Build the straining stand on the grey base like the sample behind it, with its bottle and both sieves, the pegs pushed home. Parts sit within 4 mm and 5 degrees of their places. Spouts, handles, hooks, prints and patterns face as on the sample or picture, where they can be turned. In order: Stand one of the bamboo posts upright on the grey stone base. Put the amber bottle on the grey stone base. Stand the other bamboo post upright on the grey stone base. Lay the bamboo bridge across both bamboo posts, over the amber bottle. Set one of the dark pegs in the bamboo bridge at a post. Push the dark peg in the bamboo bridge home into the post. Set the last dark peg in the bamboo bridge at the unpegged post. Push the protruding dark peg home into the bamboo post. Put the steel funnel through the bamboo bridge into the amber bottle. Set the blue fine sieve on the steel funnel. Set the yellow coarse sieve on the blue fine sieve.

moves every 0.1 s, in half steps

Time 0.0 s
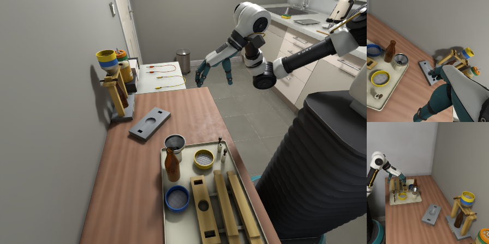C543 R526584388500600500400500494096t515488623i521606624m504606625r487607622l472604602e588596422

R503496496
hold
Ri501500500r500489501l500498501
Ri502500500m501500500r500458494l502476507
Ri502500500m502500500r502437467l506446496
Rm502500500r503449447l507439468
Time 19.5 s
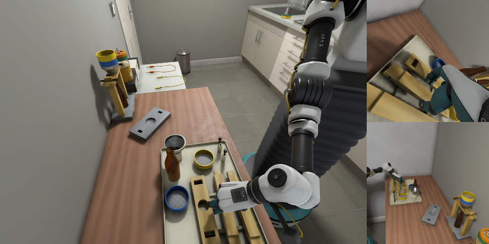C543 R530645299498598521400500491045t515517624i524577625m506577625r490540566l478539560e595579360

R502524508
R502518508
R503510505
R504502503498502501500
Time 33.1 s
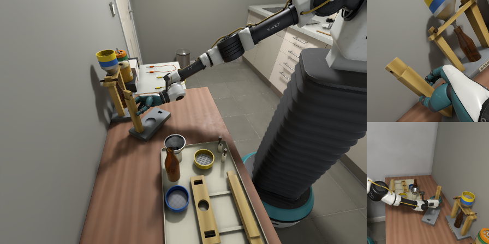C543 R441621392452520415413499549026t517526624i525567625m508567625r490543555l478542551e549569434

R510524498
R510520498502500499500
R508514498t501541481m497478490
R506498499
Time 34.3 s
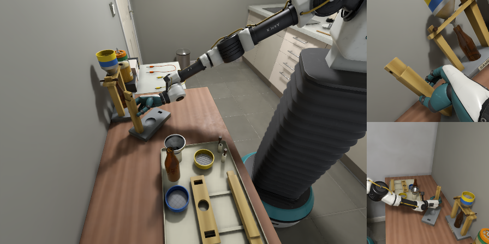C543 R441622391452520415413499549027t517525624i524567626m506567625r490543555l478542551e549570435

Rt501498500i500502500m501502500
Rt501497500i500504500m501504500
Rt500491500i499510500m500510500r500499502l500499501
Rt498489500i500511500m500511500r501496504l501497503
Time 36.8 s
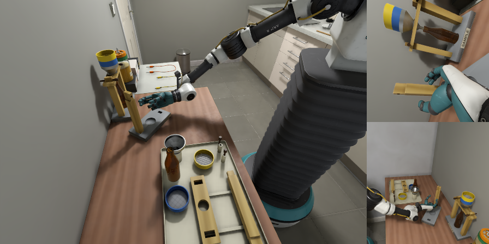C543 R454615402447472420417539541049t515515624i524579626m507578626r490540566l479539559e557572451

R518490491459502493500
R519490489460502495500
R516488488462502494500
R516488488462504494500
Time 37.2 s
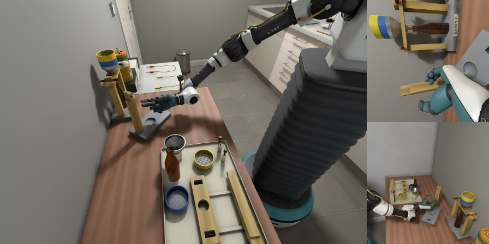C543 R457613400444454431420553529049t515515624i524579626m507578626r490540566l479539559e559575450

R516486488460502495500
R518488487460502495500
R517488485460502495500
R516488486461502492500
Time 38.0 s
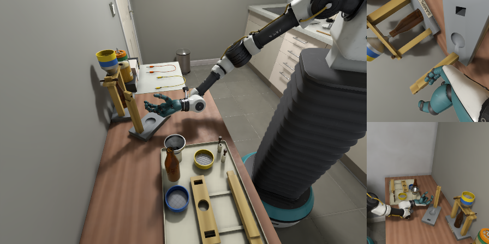C543 R461609397437430466426568497049t515515624i524579626m507578626r490540566l479539559e563581447

R515488484460502495500
R515488484461502496500
R514488482461502496500
R514488482460502495500
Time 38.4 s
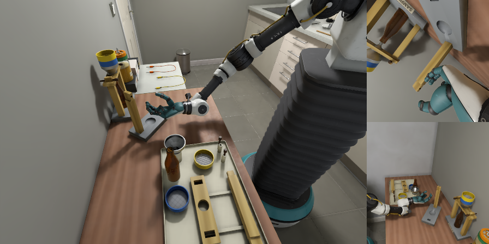C543 R464607395434426487428567480049t515515624i524579626m507578626r490540566l479539559e565584444

R514488482460502495500
R514488482461502496500
R514488482461502496500
R512488483461502496500
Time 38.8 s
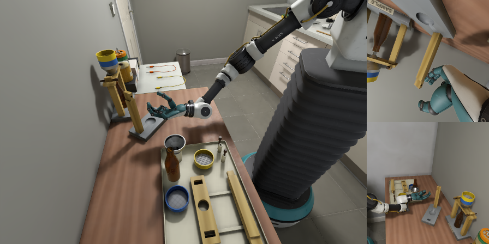C543 R466606393432428509430561463049t515515624i524579626m507578626r490540566l479539559e566587441

R512488483461502496500
R511488481461502496500
R513490481460502495500
R513488481459502497500
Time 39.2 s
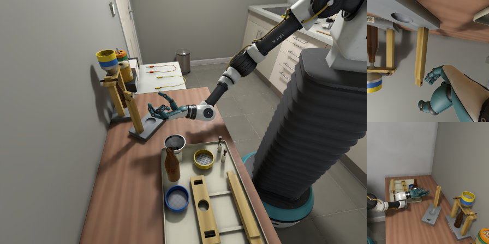C543 R468604390430435529432551448049t515515624i524579626m507578626r490540566l479539559e568589438

R512488483459504497500
R510488484461504496500
R511490481461502496500
R511488481461502496500
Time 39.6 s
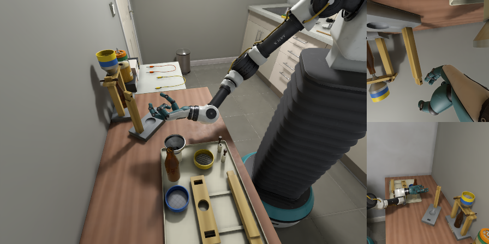C543 R470603387429448547431536437049t515515624i524579626m507578626r490540566l479539559e569591434

R511488481459504497500
R511488481459504497500
R511490481460504499500
R511490481462504498500
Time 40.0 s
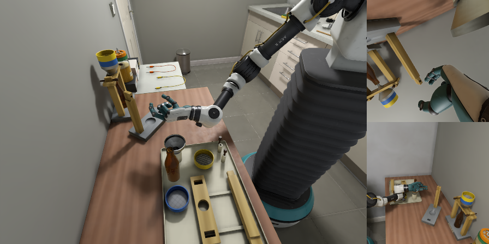C543 R471602384429465561430519431049t515515624i524579626m507578626r490540566l479539559e570592430

R511490481461504496500
R511490481459504497500
R511490481460504499500
R511490481462506498500
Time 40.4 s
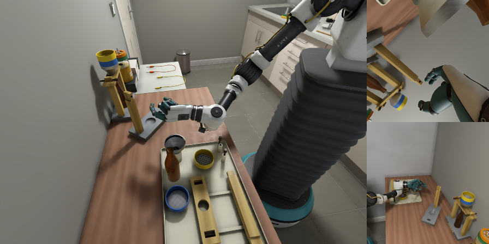C543 R473602381431485570429501430049t515515624i524579626m507578626r490540566l479539559e571593426

R511490481462506498500
R511492481460506499500
R511492481460506499500
R512492483464504499500
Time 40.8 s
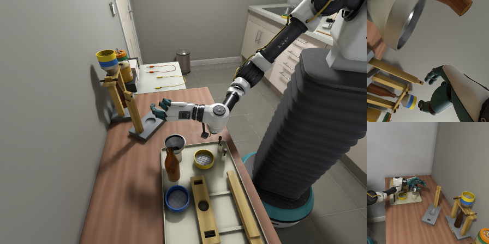C543 R475602378434506575426483435049t515515624i524579626m507578626r490540566l479539559e571594421

R511494486469504499500
R508494489477504498500
R506494490482504500500
R505494496491502500500
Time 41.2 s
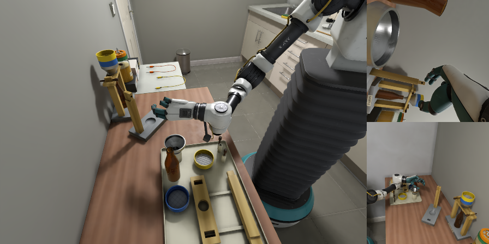C543 R477601375436520574424472441049t515515624i524579626m507578626r490540566l479539559e572594419

hold
hold
hold
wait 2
R500498500
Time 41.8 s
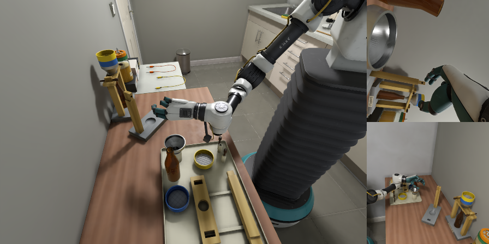C543 R477602375436521574424472442049t515515624i524579626m507578626r490540566l479539559e572594419

R500500500
hold
hold
R503496501
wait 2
R503496496494500501500
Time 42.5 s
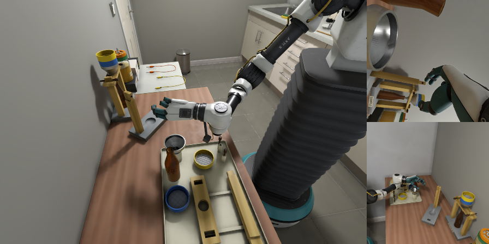C543 R476602375436521574424472442049t515515624i524579626m507578626r490540566l479539559e572594419

R504496494487502500500
R508494489478504499500
R511494486471506498500
R512494483464506499500
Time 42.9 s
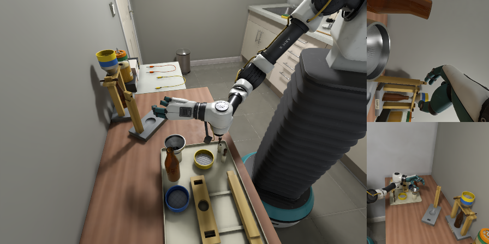C543 R477602374438531572422464448049t515515624i524579626m507578626r490540566l479539559e572594417

R511494481462508498500
R511494481460508499500
R511494481462508498500
R510494484466506498500
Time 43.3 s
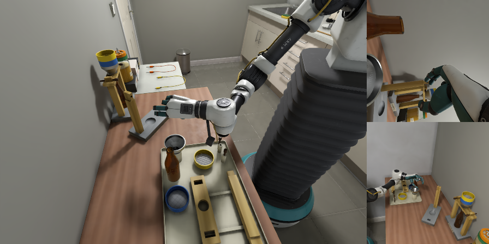C543 R479602370442550564420453463049t515515624i524579626m507578626r490540566l479539559e572594414

R509494487473506499500
R508496489480504500500
R507496492485504501500
R506496495488502499500
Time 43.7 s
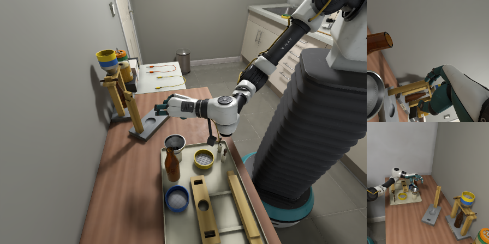C543 R481603367444560557418449474049t515515624i524579626m507578626r490540566l479539559e572594412

R505496496488502499500
R505496496491502500500
R505496496491502500500
R505496496491502500500
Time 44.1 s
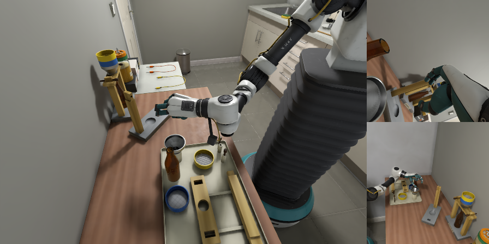C543 R481603366445564553418447478049t515515624i524579626m507578626r490540566l479539559e572594412

R505496496489502501500
R505496496489502501500
R506496495489502501500
R506496495491502500500
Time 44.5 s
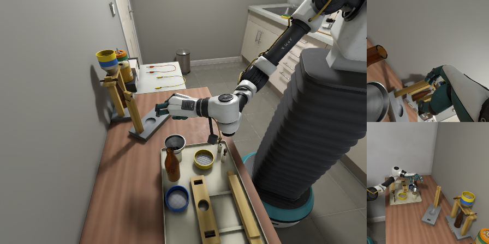C543 R482603365446568549418446483049t515515624i524579626m507578626r490540566l479539559e572594411

R504496494490504498500
R504496494490504498500
R505496496489502501500
R505498496489502501500
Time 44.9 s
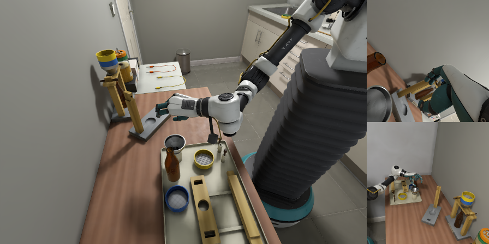C543 R482603363447572545417446489049t515515624i524579626m507578626r490540566l479539559e572594410

R505496497491502500500
R505496496491502500500
R506496495489502501500
R505496496488502499500
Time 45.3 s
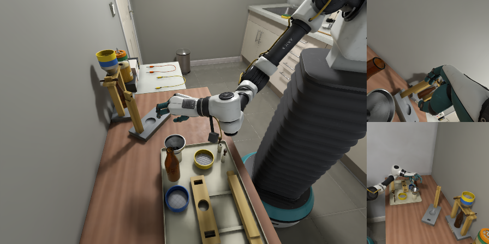C543 R483603362448575541417445494049t515515624i524579626m507578626r490540566l479539559e572594410

R505496496488502499500
R505496496491502500500
R506496495491504500500
R506496495489504501500
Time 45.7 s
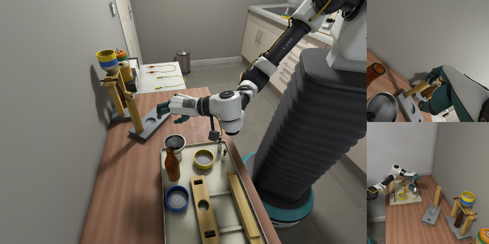C543 R483603361449578537416445499049t515515624i524579626m507578626r490540566l479539559e572594410

R504496494488502499500
R505498496488502499500
R505496496491502500500
R505496496491502500500
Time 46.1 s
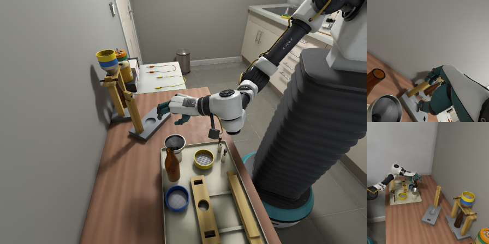C543 R484603360450581532416446505049t515515624i524579626m507578626r490540566l479539559e572594409

R506496493489502501500
R506496495488502499500
R506496495488502499500
R505496496491504500500
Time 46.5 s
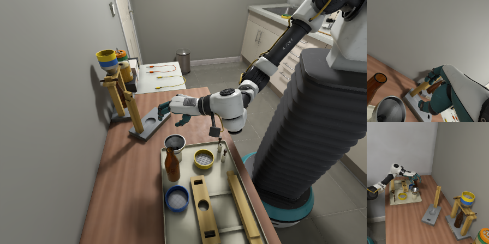C543 R484603359451583526416447510049t515515624i524579626m507578626r490540566l479539559e572594409

R505498496491504500500
R505498496488502499500
R505496496488502499500
R505496496489502501500
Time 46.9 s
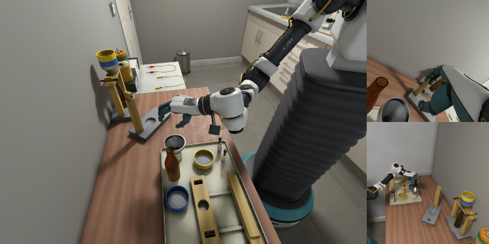C543 R485604357452585521416448515049t515515624i524579626m507578626r490540566l479539559e572594409

R506496493489504501500
R506496495490502498500
R506496495490502498500
R505496496489502501500
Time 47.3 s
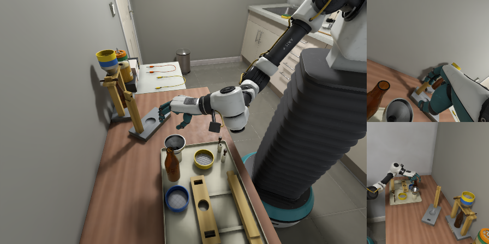C543 R485604356453587516416450521049t515515624i524579626m507578626r490540566l479539559e572594409

R505498496489504501500
R505496496488504499500
R506496495490502498500
R506496495491502500500
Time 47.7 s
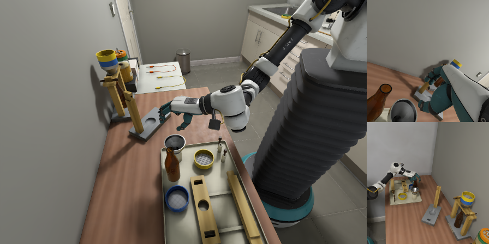C543 R486604355453588510416452526049t515515624i524579626m507578626r490540566l479539559e573594408

R506498495491502500500
R505496496488504499500
R505496496488504499500
R504496494488502499500
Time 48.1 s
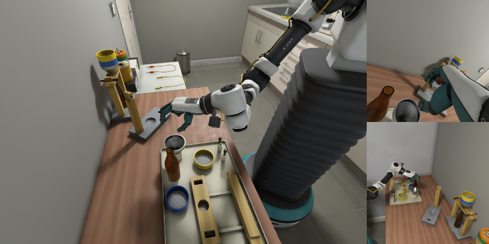C543 R486604354454589505416455531049t515515624i524579626m507578626r490540566l479539559e573594408

R506498493489502501500
R506496495489502501500
R506496495490504498500
R505496497493502499500
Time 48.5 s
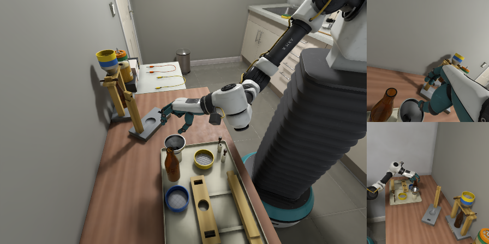C543 R487604352454589499417458536049t515515624i524579626m507578626r490540566l479539559e573594408

hold
R503498501
hold
hold
R504496498496502500500
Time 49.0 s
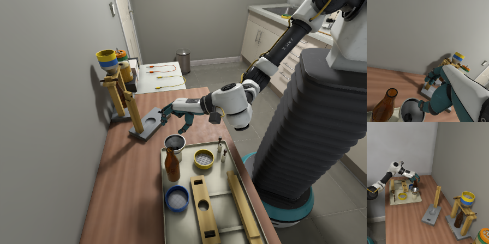C543 R487604352455589498417458537049t515515624i524579626m507578626r490540566l479539559e573594409

R505496496491502500500
R506496493488502499500
R506496495490502498500
R505496496490504498500
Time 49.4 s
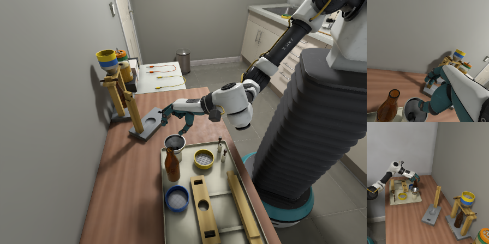C543 R488604351455589493417462540049t515515624i524579626m507578626r490540566l479539559e573594409

R505498496488504499500
R506498493489504501500
R506498495489502501500
R506496495490502498500
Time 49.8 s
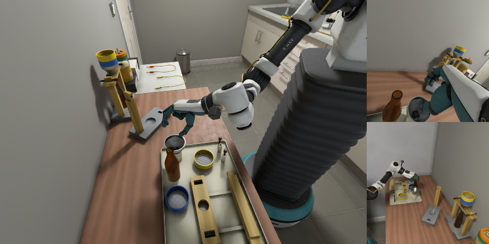C543 R488604349455589487418465545049t515515624i524579626m507578626r490540566l479539559e573595408

R505496496490502498500
R504496494488504499500
R506498495488504499500
R506498495488502499500
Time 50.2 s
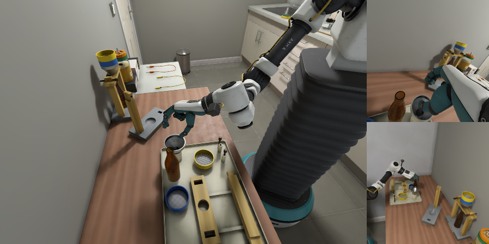C543 R489604348456588481419470550049t515515624i524579626m507578626r490540566l479539559e573595409

R506498495489502501500
R504496494489502501500
R506498495490504498500
R506496495490504498500
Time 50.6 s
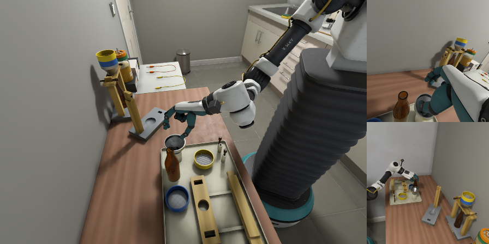C543 R490604347456587476419474553049t515515624i524579626m507578626r490540566l479539559e573595409

R506498495488504499500
R506498493488502499500
R506498493488502499500
R505496496490502498500
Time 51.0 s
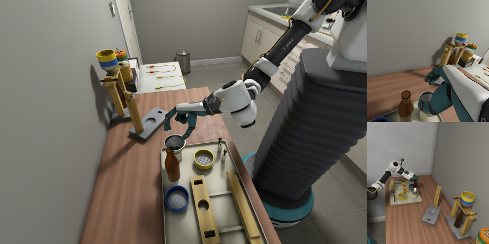C543 R490605345457585470420479556049t515515624i524579626m507578626r490540566l479539559e573595409

R505496496490504498500
R505496496488504499500
R506498493489504501500
R506498495489502501500
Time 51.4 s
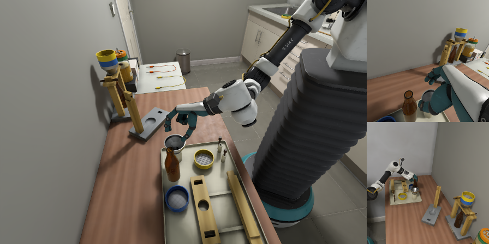C543 R491604344456583465421484560049t515515624i524579626m507578626r490540566l479539559e574595409

R506498495490502498500
R506498495490502498500
R505498496490502498500
R505498496491502500500
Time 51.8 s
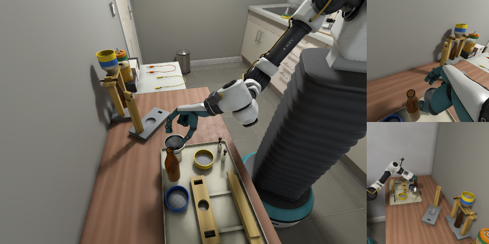C543 R491605342457581460422489562049t515515624i524579626m507578626r490540566l479539559e574595410

R505496496491502500500
R506496495491502500500
R505496496493502499500
R505498496493504499500
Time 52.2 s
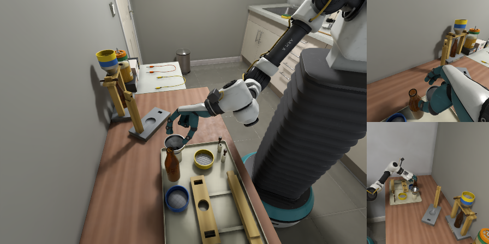C543 R492605341457579456423493563049t515515624i524579626m507578626r490540566l479539559e574595410

R505498496493502499500
R505496496493502499500
R504496498495502498500
R504496498496502500500
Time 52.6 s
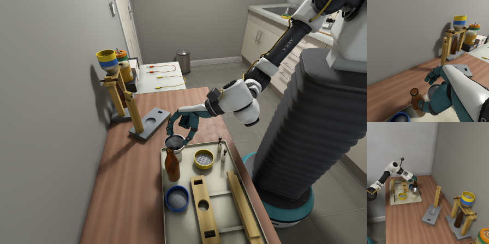C543 R492605341457577453424497565049t515515624i524579626m507578626r490540566l479539559e574596410

R504496498496502500500
R504496498496502500500
R504496498496500500500
R504496498497500499500
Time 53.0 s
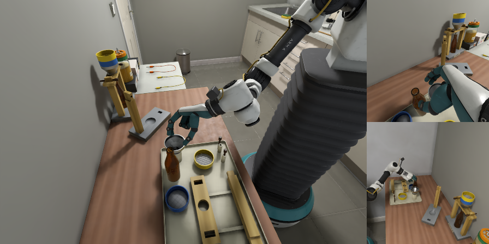C543 R492605340456576451425499566049t515515624i524579626m507578626r490540566l479539559e574596410

hold
hold
hold
R494510492
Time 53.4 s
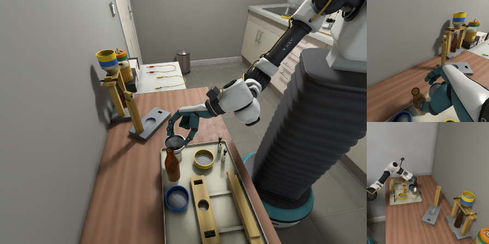C543 R492605340457576451425500566049t515515624i524579626m507578626r490540566l479539559e574596410

R486524484
R481532478
R481532478
R484528479
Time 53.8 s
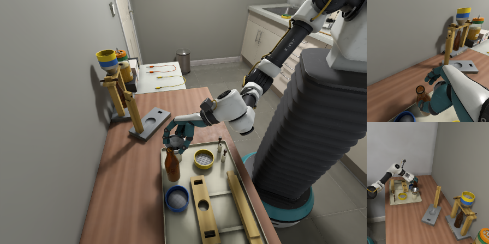C543 R488612336457576451425500566049t515515624i524579626m507578626r490540566l479539559e575595406

R488524484
R490516487
R493514490
hold
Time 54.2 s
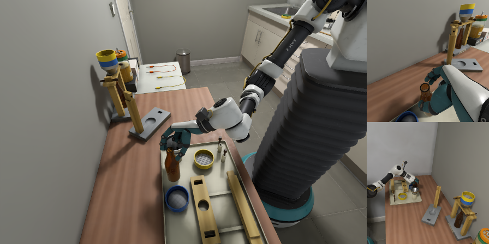C543 R486616333457576451425500566049t515515624i524579626m507578626r490540566l479539559e576595402

hold
R503496501
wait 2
R501494502498502501500t500505500i500495500m499494500
hold
Rt500505500i500494500m500494500
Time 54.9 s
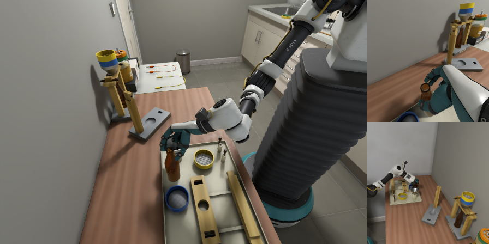C543 R486616333456575451425500566042t515518625i524575626m506574626r490540566l479539559e576595402

Rt500505500i500494500m500494500
Rt500504500i500494500m500494500
Rt500504500i500494500m500494500
Rt500505500i500494500m500494500
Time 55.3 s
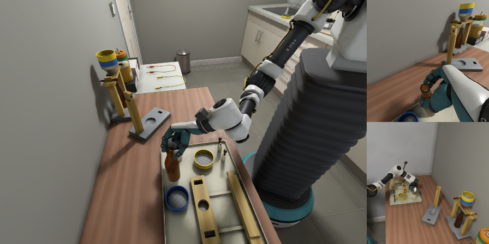C543 R486616333456575451425500566030t515523625i524568626m506567626r490540566l479539559e576595402

Rt500505500i500494500m500494500
Rt500505500i500494500m500494500
Rt500501500i500494500m500499500
Ri500493500
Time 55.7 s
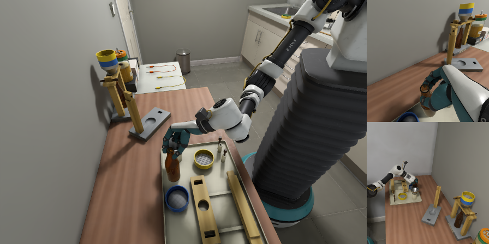C543 R486616333456575451425500566022t515526625i524561626m506563627r490540566l479539559e576595402

Rt500504499i499498499m500496498
Rt500510498i499497498m500494498r500500499l500500499
R503496501r500500497l500500497
Rt501509498m500496499
